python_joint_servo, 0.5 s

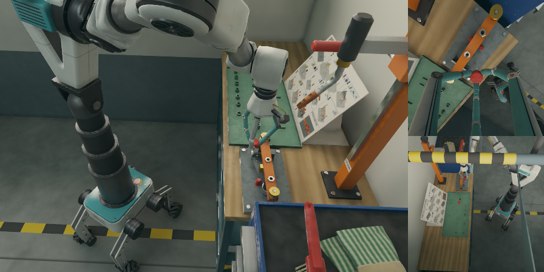R joints 41 131 -78 136 91 -47 -117, 172 -587 941, 3 -1 -100, -58 82 -3, 24, tips 0 -17 198, 16 10 199, -17 11 199. Torso joints 401. Base. Camera -421 -735 1583, 60 34 -72, 51 -86 2
arm.servo_j([0.717, 2.280, -1.369, 2.368, 1.590, -0.817, -2.041])
arm.gripper.move(0.024)
arm.move_thumb(0.000, -0.017, 0.198)
arm.move_index(0.016, 0.010, 0.199)
arm.move_middle(-0.017, 0.011, 0.199)
torso.move(0.401)
base.move(0.000, 0.000, 0.000)

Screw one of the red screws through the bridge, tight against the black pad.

arm.servo_j([0.777, 2.345, -1.467, 2.156, 1.794, -0.832, -2.310])
arm.gripper.move(0.026)
arm.move_thumb(0.000, 0.011, 0.188)
arm.move_index(-0.022, -0.011, 0.180)
arm.move_middle(0.020, -0.011, 0.181)
torso.move(0.400)
